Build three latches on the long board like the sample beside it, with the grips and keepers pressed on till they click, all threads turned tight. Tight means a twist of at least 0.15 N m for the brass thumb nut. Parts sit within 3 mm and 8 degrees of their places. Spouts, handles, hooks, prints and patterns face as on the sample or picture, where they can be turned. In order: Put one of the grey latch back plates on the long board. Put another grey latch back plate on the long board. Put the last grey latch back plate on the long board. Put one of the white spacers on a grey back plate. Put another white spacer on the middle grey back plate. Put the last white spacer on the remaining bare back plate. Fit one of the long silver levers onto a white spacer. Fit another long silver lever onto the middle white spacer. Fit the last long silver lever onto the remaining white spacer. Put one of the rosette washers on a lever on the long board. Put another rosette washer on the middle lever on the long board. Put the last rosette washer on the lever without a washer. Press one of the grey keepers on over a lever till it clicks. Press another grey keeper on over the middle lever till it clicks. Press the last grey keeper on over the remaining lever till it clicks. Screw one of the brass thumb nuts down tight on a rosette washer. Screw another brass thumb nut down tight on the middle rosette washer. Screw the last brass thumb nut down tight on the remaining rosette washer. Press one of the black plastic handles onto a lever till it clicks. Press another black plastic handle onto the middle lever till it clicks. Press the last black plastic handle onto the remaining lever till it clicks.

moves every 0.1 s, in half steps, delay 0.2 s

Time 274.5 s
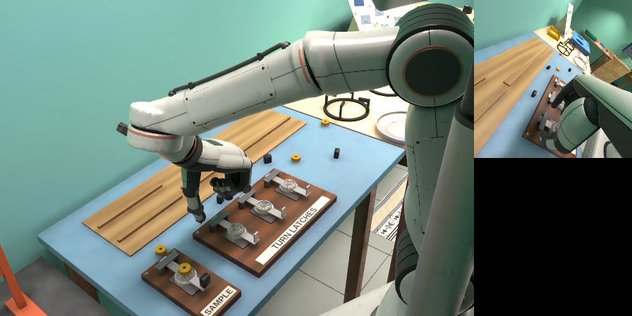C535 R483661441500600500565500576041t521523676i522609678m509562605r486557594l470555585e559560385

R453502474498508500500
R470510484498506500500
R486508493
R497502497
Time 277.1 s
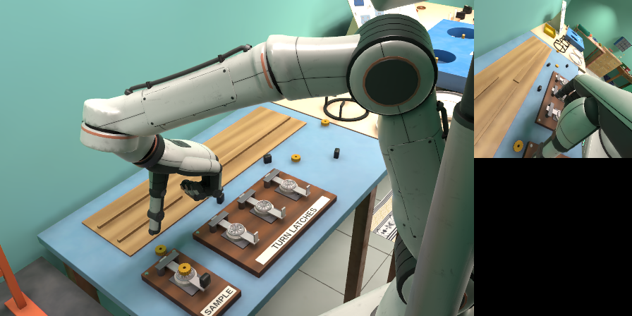C535 R471659434501600500571500570099t521485675i522648676m509562605r486557594l470555585e548563386

R502490500t500513500i500488500
R500490500t500512500i500488500
R498490498t500512500i500488500
R495492497t500513500i500487500
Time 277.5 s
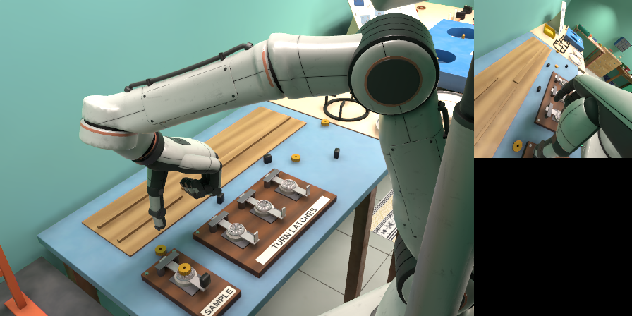C535 R471657434501600500571500570074t521501677i522632678m509562605r486557594l470555585e548563386

R490494494t500511500i500488500
R486496491t500510499i499495500
R483496489t500507496i499494496
R483498489t500508491i500490486
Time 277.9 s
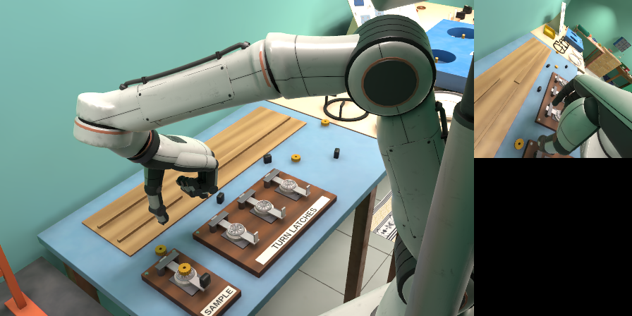C535 R469656433501600500571500570051t521516677i522616678m509562605r486557594l470555585e547564386

R481498490t501509483i502487480
R479498490t500506488i502490485
R479500490t501503491i502491493
R481506490t502507494i501497498
